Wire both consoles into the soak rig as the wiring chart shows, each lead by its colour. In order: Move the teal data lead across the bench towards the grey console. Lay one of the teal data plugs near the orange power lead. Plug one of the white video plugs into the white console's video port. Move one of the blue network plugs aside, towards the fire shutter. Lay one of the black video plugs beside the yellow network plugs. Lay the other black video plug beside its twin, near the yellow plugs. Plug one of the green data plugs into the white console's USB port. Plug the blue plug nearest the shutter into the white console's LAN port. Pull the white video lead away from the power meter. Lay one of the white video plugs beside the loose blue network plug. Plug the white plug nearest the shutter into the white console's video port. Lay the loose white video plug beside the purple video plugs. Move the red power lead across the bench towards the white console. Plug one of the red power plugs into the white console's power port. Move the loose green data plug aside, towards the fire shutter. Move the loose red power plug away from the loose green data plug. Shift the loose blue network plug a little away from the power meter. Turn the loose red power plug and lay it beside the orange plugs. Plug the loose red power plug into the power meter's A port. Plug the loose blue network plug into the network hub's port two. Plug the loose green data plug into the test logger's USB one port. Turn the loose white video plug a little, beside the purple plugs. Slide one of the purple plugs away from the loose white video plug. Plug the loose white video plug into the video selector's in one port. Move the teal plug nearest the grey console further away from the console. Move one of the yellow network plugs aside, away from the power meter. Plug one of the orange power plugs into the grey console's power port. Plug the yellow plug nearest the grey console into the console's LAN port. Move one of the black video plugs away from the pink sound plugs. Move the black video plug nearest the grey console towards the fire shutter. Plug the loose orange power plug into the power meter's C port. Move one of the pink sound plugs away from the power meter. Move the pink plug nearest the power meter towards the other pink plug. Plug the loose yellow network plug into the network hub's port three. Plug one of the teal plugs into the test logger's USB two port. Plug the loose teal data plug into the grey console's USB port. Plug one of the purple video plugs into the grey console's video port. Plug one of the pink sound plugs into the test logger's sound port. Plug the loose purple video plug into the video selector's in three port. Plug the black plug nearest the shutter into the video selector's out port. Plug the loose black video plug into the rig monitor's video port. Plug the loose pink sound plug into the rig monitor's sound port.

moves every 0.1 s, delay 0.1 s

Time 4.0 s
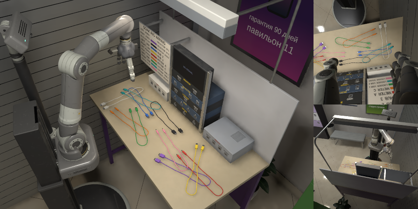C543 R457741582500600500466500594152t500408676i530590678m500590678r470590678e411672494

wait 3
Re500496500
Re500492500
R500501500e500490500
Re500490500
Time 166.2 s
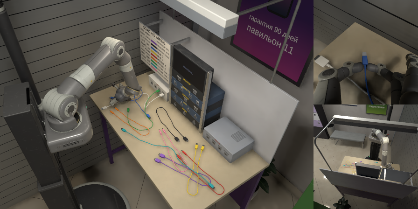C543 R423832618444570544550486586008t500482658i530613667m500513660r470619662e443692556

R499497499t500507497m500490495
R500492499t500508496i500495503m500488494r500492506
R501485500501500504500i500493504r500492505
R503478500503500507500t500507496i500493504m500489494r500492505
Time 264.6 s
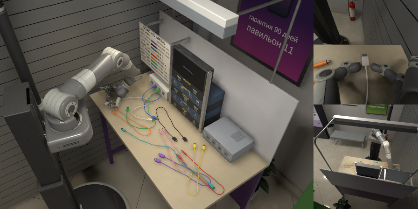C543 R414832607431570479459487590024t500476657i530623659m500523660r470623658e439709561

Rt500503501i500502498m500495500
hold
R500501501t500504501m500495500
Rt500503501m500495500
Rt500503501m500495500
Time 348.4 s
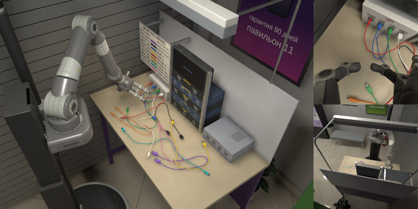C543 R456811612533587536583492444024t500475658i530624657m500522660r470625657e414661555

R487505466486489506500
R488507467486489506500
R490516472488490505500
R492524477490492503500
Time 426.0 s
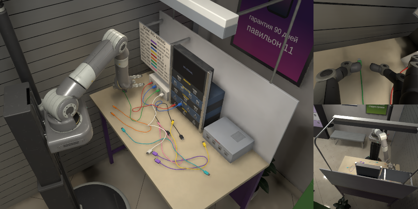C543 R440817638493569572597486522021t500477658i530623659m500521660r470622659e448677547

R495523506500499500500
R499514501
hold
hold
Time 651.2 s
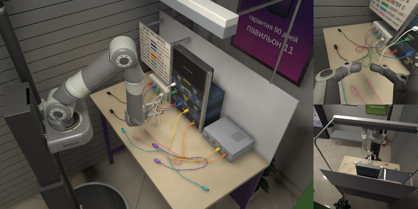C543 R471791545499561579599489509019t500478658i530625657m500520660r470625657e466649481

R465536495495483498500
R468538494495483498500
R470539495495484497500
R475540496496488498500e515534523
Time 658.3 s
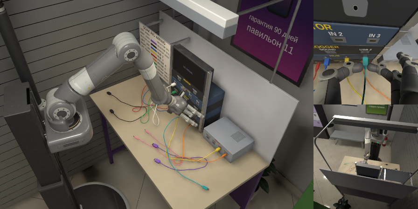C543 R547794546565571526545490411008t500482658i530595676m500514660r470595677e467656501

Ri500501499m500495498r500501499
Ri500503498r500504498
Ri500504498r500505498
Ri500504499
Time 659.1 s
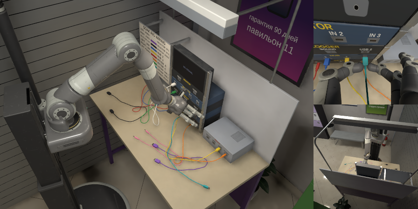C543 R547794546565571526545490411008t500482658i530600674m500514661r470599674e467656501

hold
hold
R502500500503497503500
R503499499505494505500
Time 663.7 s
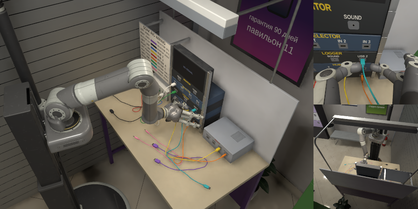C543 R546788542584533543546498411020t500478658i530613666m500521661r470611667e481673479

R500500458497515505500i500507494r500510492
R504508455497516505500i500503497r500506495
R507513454497516505500i500505496
R509515453497516506500i500503497
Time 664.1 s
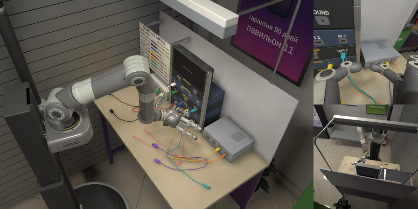C543 R546788523589541522526497403020t500477658i530620661m500521661r470623658e478667476

R509516453497516506500i500503497r500501499
R509515454497517506500
R508514458497517507500
R508513460498517507500
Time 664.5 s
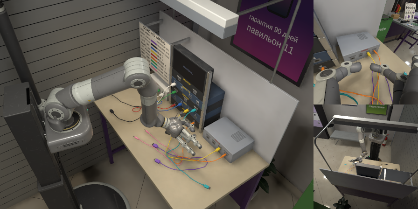C543 R550795501587549499502494400020t500477658i530624657m500521661r470625657e479667473

R508513460499517507500
R509513459499517507500
R509514457499517507500
R509514455499517507500
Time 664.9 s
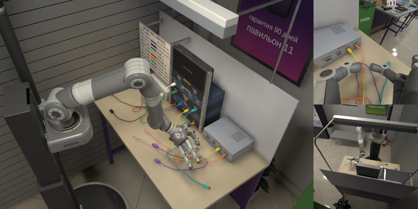C543 R554802482578558477477492403020t500477658i530624657m500521661r470625657e479668473

R510515454500516507500
R510516454501515506500
R509518454501515506500e506514490
R509520457501515507500e507518490
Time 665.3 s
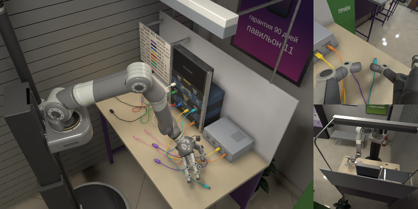C543 R558809462565565460456489411020t500477658i530624657m500521661r470625657e481672471

R507526463501512505500
R506531472501508503500
R503529483500504502500
R501524492
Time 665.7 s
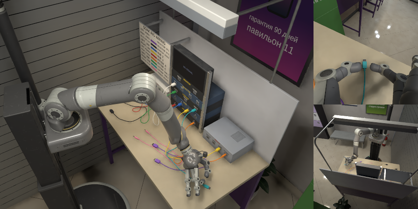C543 R561821447553570451443487419020t500477658i530624657m500521661r470625657e484682467

R499514497
hold
hold
hold
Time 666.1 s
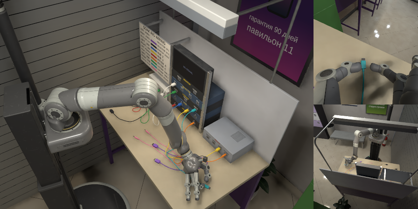C543 R561826445553570451443487419020t500477658i530624657m500521661r470625657e486688467

R500504503500505500500
R500509505500508500500
R500511504500506500500
R499511502
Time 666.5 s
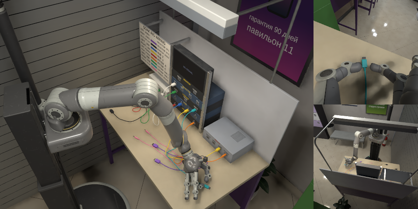C543 R561829446549570448437487424020t500477658i530624657m500521661r470625657e487690469

R499508500
R500506500
R500503500
hold
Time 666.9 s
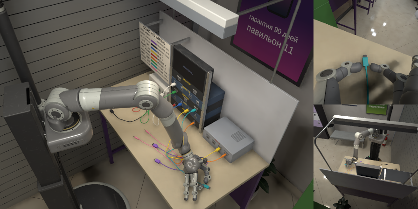C543 R561832446549569447436487424020t500478657i530624657m500521661r470625657e487694470

hold
Rt500504501m500494500
R499501500
Rm500494500
Rt500503500m500494499
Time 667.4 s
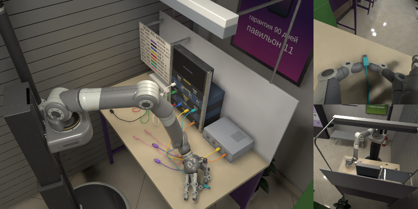C543 R561832447549570447436487424012t500481658i530624657m500516661r470625657e487694470

Rt500503500m500494499
Rt500499500m500499499
Rt500500499i500498501m500496498r500498502
Rt500501498i500493506m500495496r500493506
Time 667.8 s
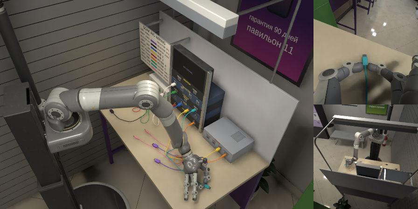C543 R561832447549570447436487424009t500482658i530624657m500514661r470625657e487694470

Rt500502499i500492506m500495497r500493506
Rt500503499i500492506m500494497r500492506
Ri500492506m500495498r500492506
Ri500492505r500492506
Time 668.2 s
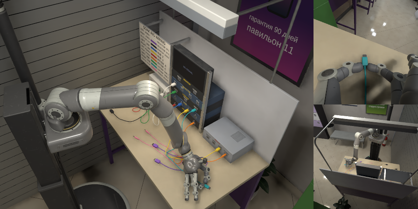C543 R560832446548570447436486424009t500481657i530615664m500513660r470620661e487694470

Ri500492505r500492506
R501500500t500504498i500492505m500494497
R501497501t500506497m500490495r500492506
R501492501t500507497i500494504m500489494e499494497
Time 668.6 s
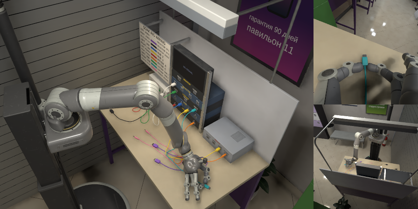C543 R560831446548570446436486424009t500481658i530606670m500513660r470617663e487694470

R501484500499500497500i500492504r500492505e498490497
R502477498496500494500t500506497i500492504m500490495r500492505
R502476499493500491500t500504498i500494503m500493497r500492505
R503477501490500488500i500498501m500494497r500492505
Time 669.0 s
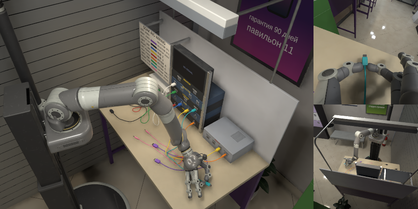C543 R561823446552564444435487425008t500481658i530597675m500513660r470607670e487690470

R506472505489498487500m500493497r500492504
R509466508490496488500t500505498m500492496
R513466515495491492500t500506497i500499500m500491495r500496502
R516471523498485497500m500490494r500497501
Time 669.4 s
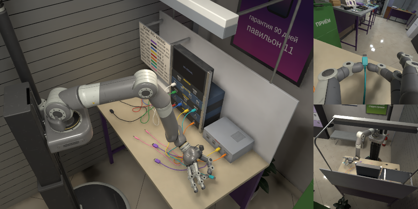C543 R565810449565546440437488423008t500481658i530596676m500513661r470598675e486687479

R518482531500483499500m500491495r500497501e495484497
R519493536500482500500t500505497m500492496
R517500536500482500500m500493496
R514502534501482499500m500492496
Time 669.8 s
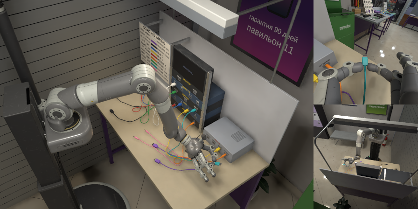C543 R573803463579545458459488410008t500481658i530595676m500513661r470595676e484680479

R509502529501481499500t500506497m500491495
R505502524501481500500t500507496m500490494
R500502520501481500500m500489494
R496502517501481501500
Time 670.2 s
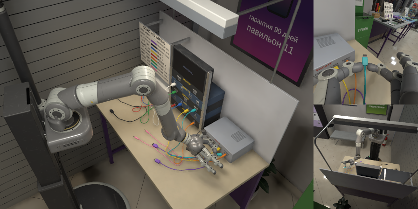C543 R577804476587545481485489402008t500481658i530595676m500513661r470595676e484680477

R492502514501482502500
R488501513501482503500
R484501511501482505500
R481501510500482507500
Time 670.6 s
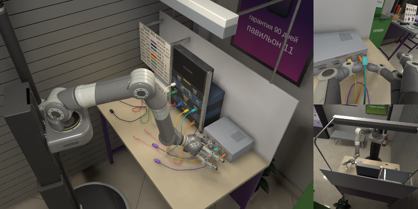C543 R573804483588548505512490401008t500481658i530595676m500513661r470595676e483678469

R481504511499483508500
R483508513498484508500
R492516518497485509500
R502523524496487510500
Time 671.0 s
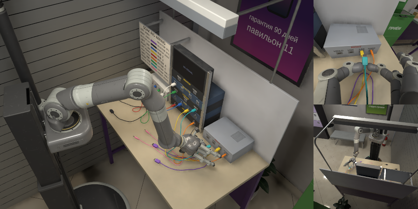C543 R565807490578558525536490407008t500481658i530595676m500513661r470595676e481674463

R510527528496493511500
R514527528496498510500
R513523523497499506500
R510517516498500503500
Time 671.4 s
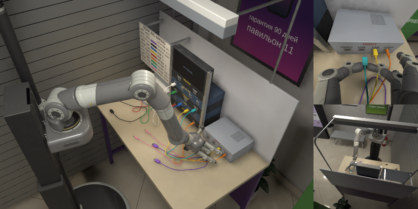C543 R570819502566569528546491412008t500481658i530595676m500513661r470595676e484680469

R506509507
R502502503
hold
hold
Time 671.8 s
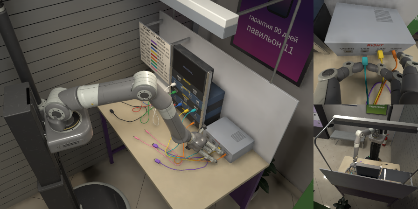C543 R572823505565571527546491412008t500481658i530595676m500513661r470595676e485685474

hold
hold
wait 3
R502500500502497500500t500508496m500487493
R503500500504495499500e501507477
